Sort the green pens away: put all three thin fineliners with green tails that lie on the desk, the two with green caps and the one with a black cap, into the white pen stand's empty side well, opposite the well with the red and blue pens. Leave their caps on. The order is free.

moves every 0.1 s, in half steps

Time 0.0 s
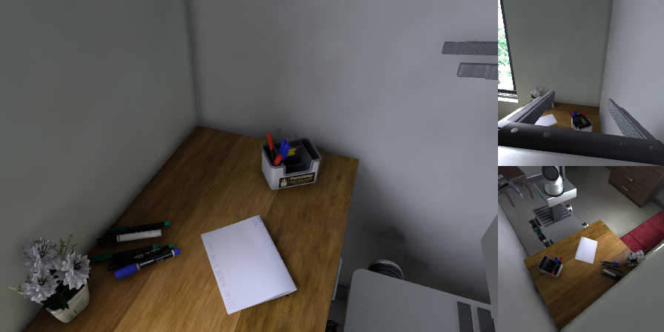C539 R599570423403507524524509597128e648493360

R500500500500500500460
R485502497500498497460
R464502491499498494460
R430506480498494489460
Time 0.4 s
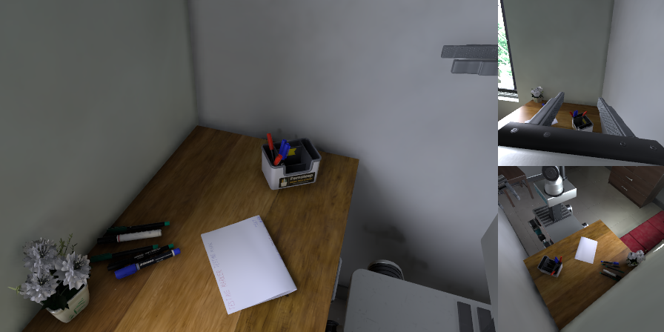C539 R597570422403508523523509597071e647492360

R397510471497492483460
R372518465498490479460
R359524463498490476478
R354530459498490476500
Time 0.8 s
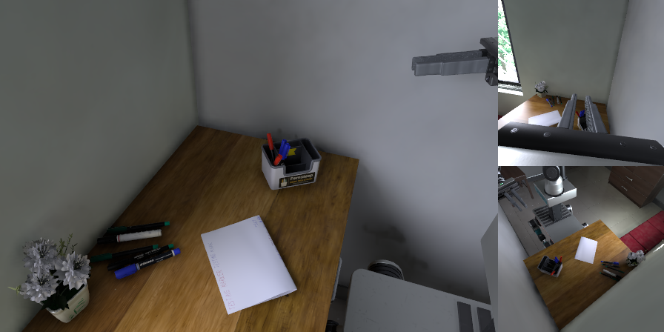C539 R580572418403518518520508598020e636487357

R352534458498488476500
R354538459499488474500
R354542459499488474500
R357546459499488474500
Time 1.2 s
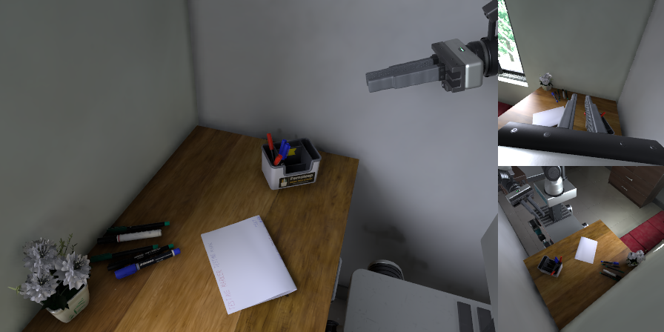C539 R554578411406532511514507599020e625483353

R357550459499488474500e457494498
R358554460499490474500e463500510
R360556461499490474500e468504523
R360558461501490476500
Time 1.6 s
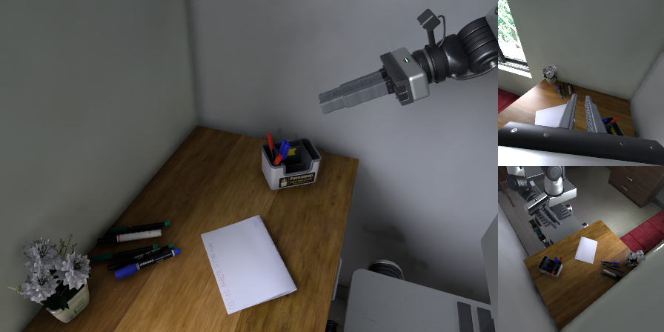C539 R532587405411545505509506599020e618483355

R361560462502488474500
R361562462502488474500
R363564463502488474500
R363568463503488475500
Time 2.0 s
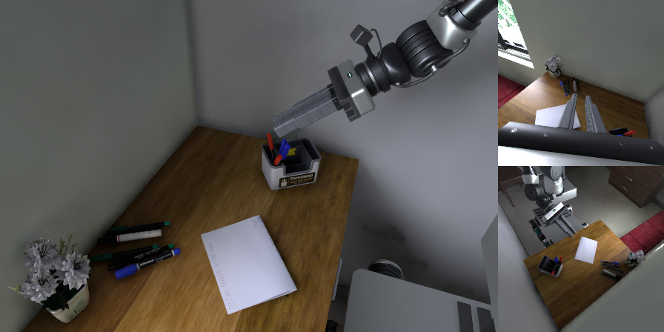C539 R511596399417556500502504600020e612486364

R366570463503488475500
R366572463503488475500e424556586
R367574464503488475500
R366576466503490475500
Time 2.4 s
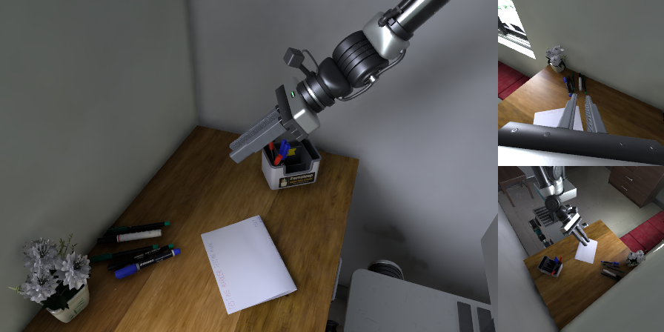C539 R493606394425566495497503600020e601494377

R368576467503490475500
R369576468505490476500e341548487
R369578468505488476500e331550460
R371580469505488476500e328556440
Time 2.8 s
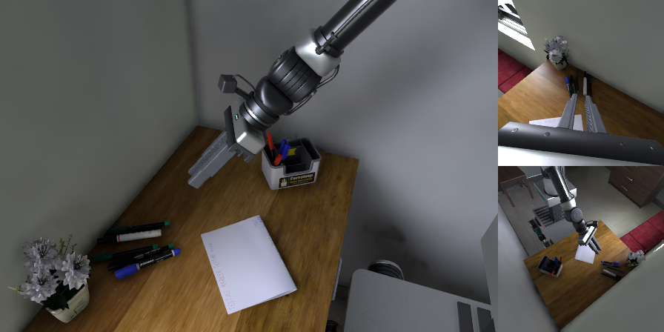C539 R470620388435576492490502599020e578502378

R374584469506488475500
R375584467508488476500
R377584468508488476500
R377586468508488476500
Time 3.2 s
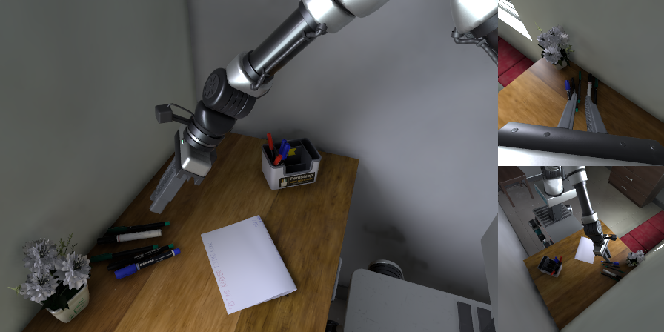C539 R450633383446584489483502599020e552513366

R377588468508488476500
R381586469508488476500
R390582471508488479500
R407570474507490483500
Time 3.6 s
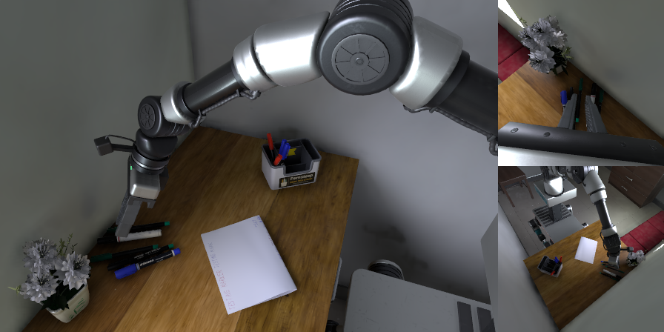C539 R432646379458590489477501597020e533535355

R428558479506494489500
R452538487
R473522493
hold
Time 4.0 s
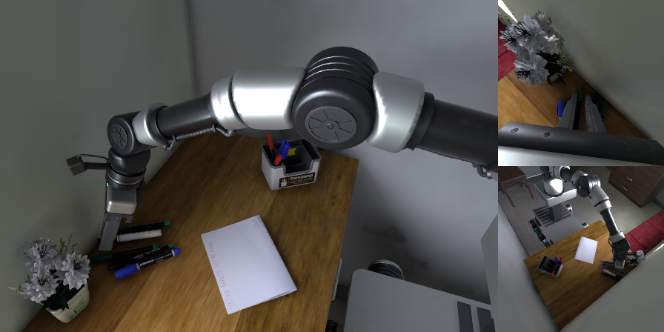C539 R424652376462592490475500597020e527552352

R496502499500500500500
hold
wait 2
R500502500
R496512499
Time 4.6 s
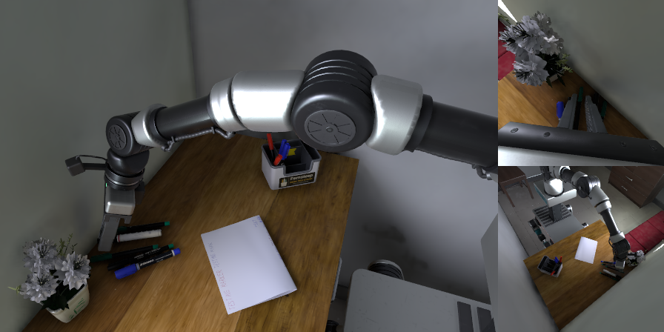C539 R424652376462592490475500597020e526553352

R494524498
R490538497
R488546496
R485546497
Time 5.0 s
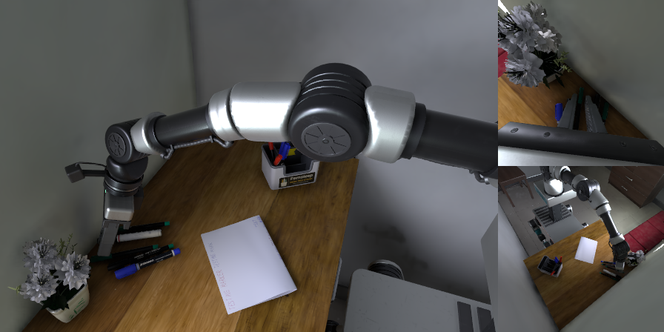C539 R423657376462592490475500597020e526559352

R488540496
R490530497
R491520498
R496512499
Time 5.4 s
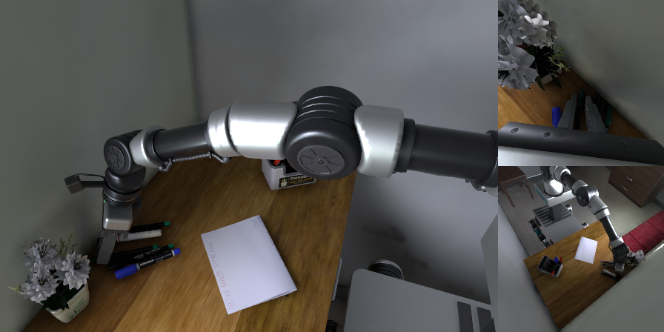C539 R421662375462592490475500597020e525567353

hold
R500502500
hold
hold
R500500500500498500480
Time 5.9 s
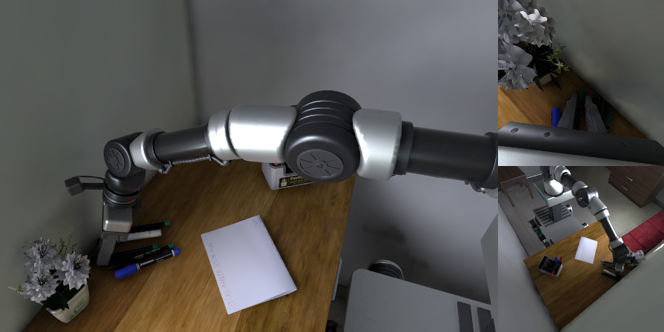C539 R421663375462592490475500597020e525568353

hold
hold
R500500500500500500500
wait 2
R503482502
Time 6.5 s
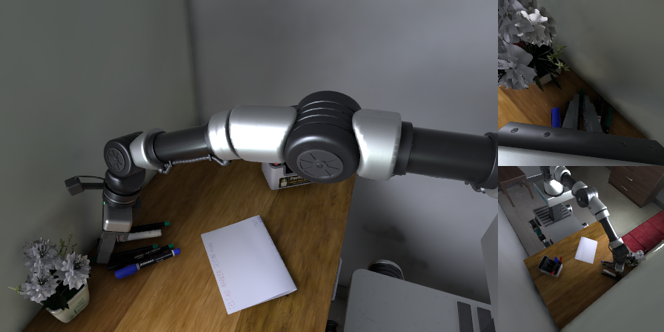C539 R421663375462592490474500597010e525568353

R510460507500504503500
R522428521500514507500
R535404536498524513500
R552392554497534518500
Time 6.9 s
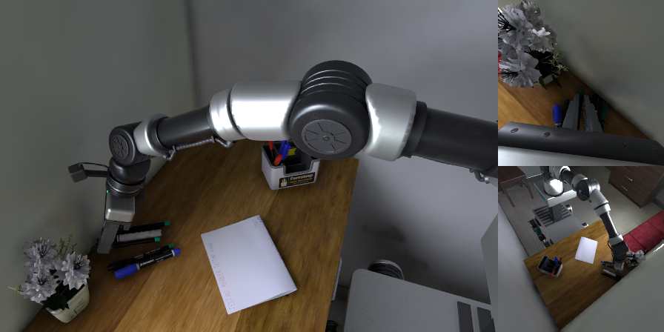C539 R422656377460591491478500598010e526554352

R567390564497538520500
R580396569497540520500
R588404573499540519500
R595412577500540520500
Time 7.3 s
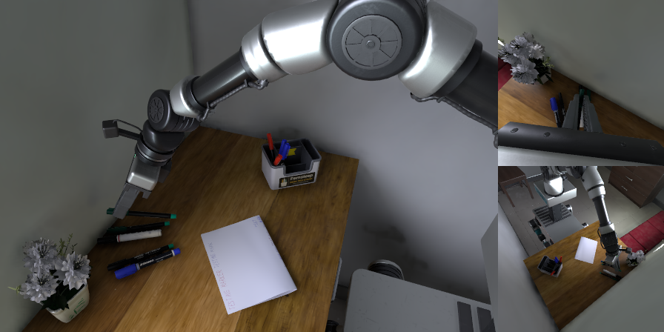C539 R432639387448586499498500600010e536528355

R598418580503540520500
R604424582503540520500
R608430582503540520500
R611436585505540521500
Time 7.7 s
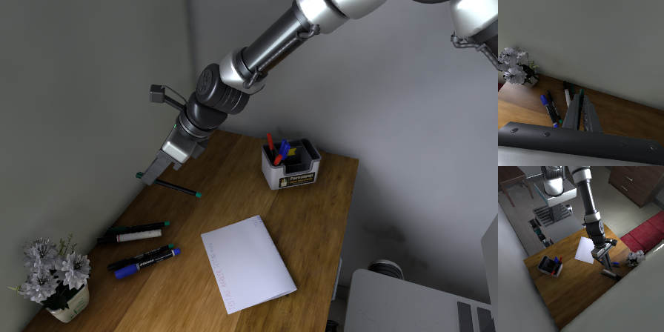C539 R449625401439578514522500597010e552511363

R614440584506540519500e643450603
R616442586509538519500e642464597
R614442584509538519500
R616446586510538520500
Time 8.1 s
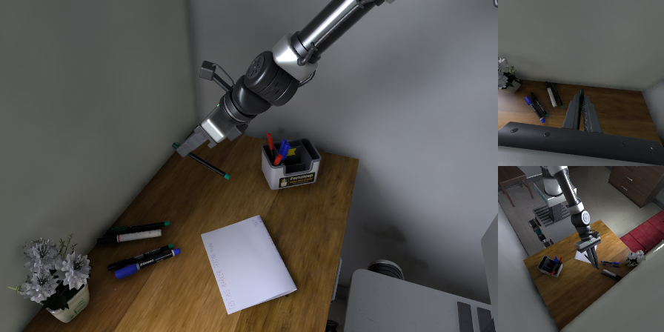C539 R467616414437571530542500591010e574504378

R617450587512540521500
R621458585513540520500
R623462586514540518500
R626468586514540518500
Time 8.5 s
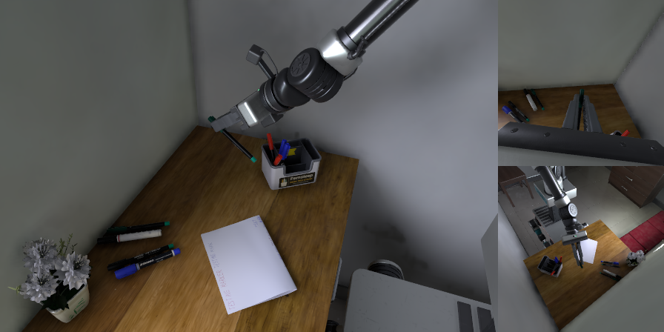C539 R486609427438562548561500579010e590502384

R629472585515542516500
R631480585517542517500
R631484585518542516500
R633494586519544514500
